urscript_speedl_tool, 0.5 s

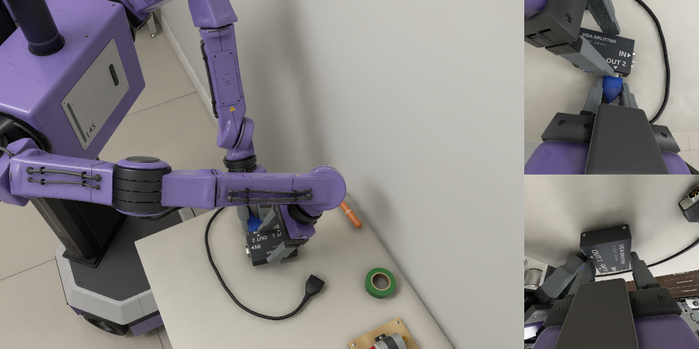R 11 953 486, -49 87 -11, 26 2 -97, 64. L -25 967 545, 18 76 -63, -96 1 -28, 33. Camera 1746, -1 82 57, 100 1 0

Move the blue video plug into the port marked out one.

speedl(in_tool([0.000, -0.009, 0.000, 0.00, 0.00, 0.01]), a=5) # right
rq_move(108) # right
speedl(in_tool([-0.010, 0.001, -0.007, 0.00, 0.00, 0.00]), a=5) # left
rq_move(255) # left
